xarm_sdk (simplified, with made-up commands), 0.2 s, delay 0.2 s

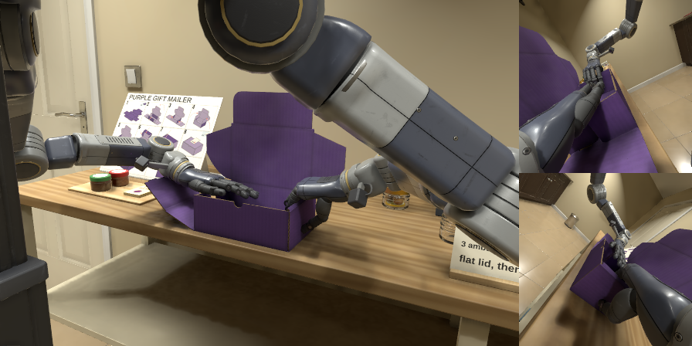R 458 -113 35, 16 37 -91, -2 93 37, 8, tips 14 37 122, 20 59 124, 4 60 124, -12 61 122, -27 65 110. L 451 85 16, -15 -47 -87, -9 88 -46, 28, tips 51 -105 74, 27 -143 96, 4 -153 102, -17 -145 97, -40 -123 85. Base. Camera -258 -387 329, 86 45 -23, 46 -89 2
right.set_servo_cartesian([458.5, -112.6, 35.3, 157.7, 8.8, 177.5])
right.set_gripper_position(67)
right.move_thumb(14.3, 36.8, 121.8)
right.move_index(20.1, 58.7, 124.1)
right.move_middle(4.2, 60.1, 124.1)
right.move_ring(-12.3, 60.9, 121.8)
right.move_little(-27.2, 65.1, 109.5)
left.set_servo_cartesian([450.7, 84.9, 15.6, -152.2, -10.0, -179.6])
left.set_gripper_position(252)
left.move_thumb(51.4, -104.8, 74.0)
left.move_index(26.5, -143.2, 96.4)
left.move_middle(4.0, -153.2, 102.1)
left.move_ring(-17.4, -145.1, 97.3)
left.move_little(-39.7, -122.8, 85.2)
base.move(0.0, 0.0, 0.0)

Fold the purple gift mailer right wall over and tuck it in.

right.set_servo_cartesian([459.4, -111.9, 26.3, 158.2, 9.4, 177.0])
right.set_gripper_position(0)
right.move_thumb(18.3, 63.9, 108.8)
right.move_index(20.4, 46.7, 119.2)
right.move_middle(4.2, 55.2, 122.1)
right.move_ring(-11.8, 55.1, 119.6)
right.move_little(-26.7, 59.7, 108.6)
left.set_servo_cartesian([448.7, 84.1, 13.1, -152.2, -10.3, -179.6])
left.set_gripper_position(258)
left.move_thumb(52.0, -104.5, 74.1)
left.move_index(26.4, -142.9, 97.0)
left.move_middle(4.3, -153.0, 102.6)
left.move_ring(-17.2, -144.3, 97.8)
base.move(0.0, -0.1, 0.0)
